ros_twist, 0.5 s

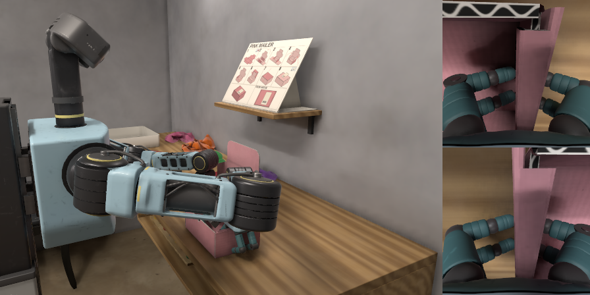R 448 -99 2, 0 0 -100, 2 100 0, 9, tips 19 -8 109, 19 16 109, -19 16 109, -19 -9 109. L 451 111 2, 0 0 -100, 2 100 0, 9, tips 19 17 109, 19 -8 109, -19 -8 109, -19 17 109. Base. Camera -29 -861 528, 47 85 -24, 87 -49 0

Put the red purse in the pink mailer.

right_twist: {linear: {x: 0.000, y: -0.031, z: 0.153}, angular: {x: -0.01, y: -0.01, z: 0.01}}
right_gripper: {position: 0.036}
right_thumb: {thumb_x: 0.000, thumb_y: -0.032, thumb_z: 0.004}
right_index: {index_x: 0.000, index_y: 0.019, index_z: 0.005}
right_middle: {middle_x: 0.000, middle_y: 0.019, middle_z: 0.005}
right_ring: {ring_x: 0.000, ring_y: -0.032, ring_z: 0.004}
left_twist: {linear: {x: 0.000, y: 0.030, z: 0.154}, angular: {x: 0.00, y: 0.00, z: 0.00}}
left_gripper: {position: 0.036}
left_thumb: {thumb_x: 0.000, thumb_y: 0.017, thumb_z: 0.005}
left_index: {index_x: 0.000, index_y: -0.034, index_z: 0.004}
left_middle: {middle_x: 0.000, middle_y: -0.034, middle_z: 0.004}
left_ring: {ring_x: 0.000, ring_y: 0.017, ring_z: 0.003}
cmd_vel: {linear: {x: 0.001, y: 0.000}, angular: {z: 0.000}}
